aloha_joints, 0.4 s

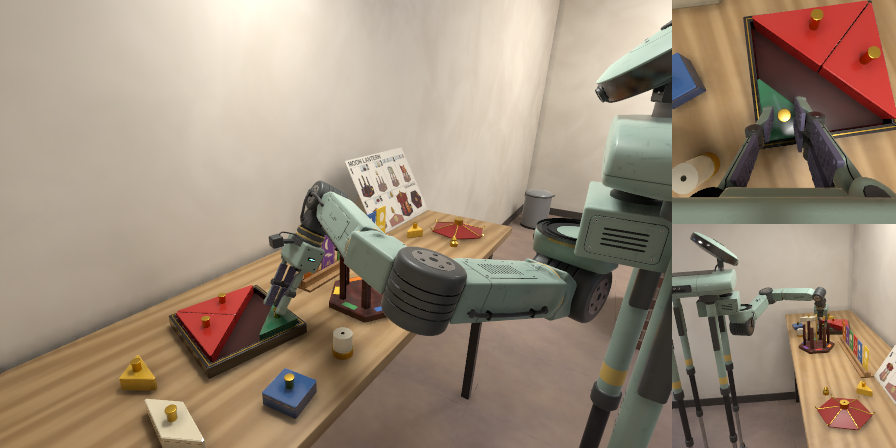R joints -69 103 83 106 105 100 -101, 736 226 75, 20 46 -87, 91 -41 0, 26. Torso joints 618. Base. Camera 230 751 517, 53 -78 -34, -83 -56 0
[-1.199, 1.797, 1.449, 1.858, 1.830, 1.744, -1.769, 0.21, 0.618, 0.000, 0.000, 0.000]

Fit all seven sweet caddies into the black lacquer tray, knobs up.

[-1.248, 1.839, 1.399, 1.789, 1.790, 1.766, -1.698, 0.30, 0.618, 0.000, 0.000, 0.000]
